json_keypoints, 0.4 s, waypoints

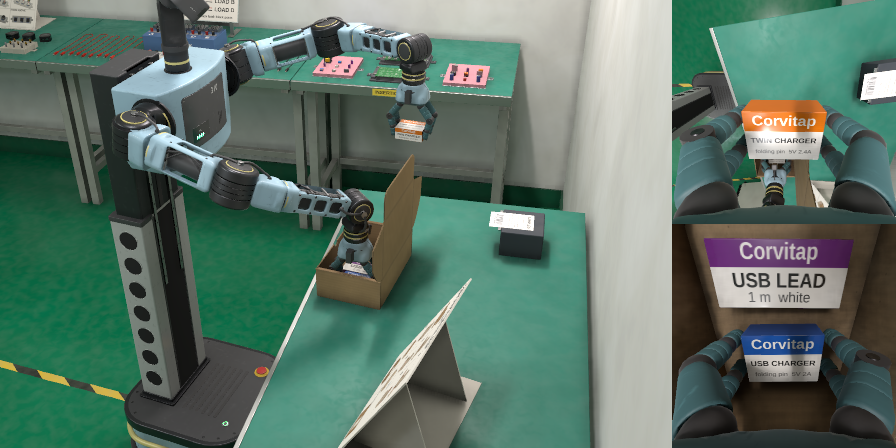R 549 -76 25, 0 0 -100, 100 1 0, 81, tips 19 -48 131, 19 48 132, -19 49 131, -19 -49 131. L 579 261 298, 0 -1 -100, 100 0 0, 68, tips 19 42 131, 19 -42 131, -19 -42 131, -19 42 131. Base. Camera 1132 -1568 1193, -33 78 -53, 93 38 -2
{"right": {"points": [549.6, -75.8, 144.8, 499.1, -76.4, 24.9, 599.6, -75.5, 24.7], "thumb": [18.5, -48.5, 131.5], "index": [18.6, 48.2, 131.5], "middle": [-18.6, 48.9, 130.9], "ring": [-18.6, -48.6, 130.9]}, "left": {"points": [578.9, 261.3, 418.3, 623.1, 260.6, 298.3, 534.8, 260.8, 298.3], "thumb": [18.5, 42.2, 131.2], "index": [18.6, -42.3, 131.4], "middle": [-18.6, -42.3, 131.5], "ring": [-18.6, 42.2, 131.0]}, "base": [0.0, 0.0, 0.000]}

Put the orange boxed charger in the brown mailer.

{"right": {"points": [542.5, -82.3, 219.5, 492.2, -82.3, 99.5, 592.9, -82.4, 99.6], "thumb": [18.5, -49.5, 130.5], "index": [18.6, 48.9, 131.5], "middle": [-18.6, 49.4, 130.9], "ring": [-18.6, -48.5, 130.8]}, "left": {"points": [518.1, 229.7, 385.5, 555.0, 229.1, 265.6, 481.5, 229.2, 265.5], "thumb": [18.5, 33.3, 131.1], "index": [18.6, -26.3, 130.4], "middle": [-18.6, -26.3, 130.5], "ring": [-18.6, 26.3, 130.0]}, "base": [-0.8, 0.3, 0.001]}
